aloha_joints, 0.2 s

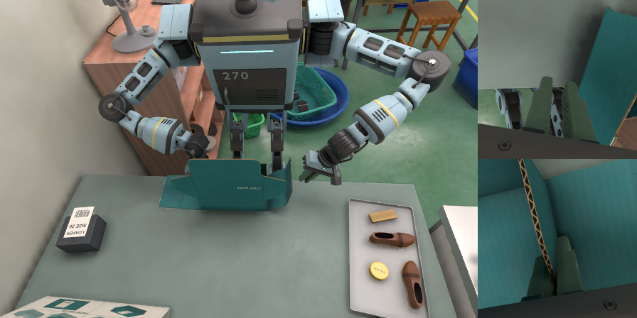R joints 83 43 -101 117 42 -72 84, 420 -169 358, 33 1 -95, 3 -100 0, 3. L joints 106 60 -116 117 96 -44 50, 396 205 435, 2 -46 -89, 3 -89 46, 12. Torso joints 479. Base. Camera 955 105 1280, -60 -13 -79, -10 99 -9
[1.855, 1.048, -2.026, 2.037, 1.673, -0.761, 0.880, 0.11, 1.440, 0.742, -1.757, 2.037, 0.728, -1.256, 1.464, 0.02, 0.479, 0.000, 0.000, 0.000]

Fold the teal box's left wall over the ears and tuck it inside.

[1.845, 1.025, -2.026, 2.028, 1.657, -0.750, 0.901, 0.11, 1.429, 0.742, -1.763, 2.025, 0.715, -1.240, 1.465, 0.00, 0.478, 0.000, 0.000, 0.000]
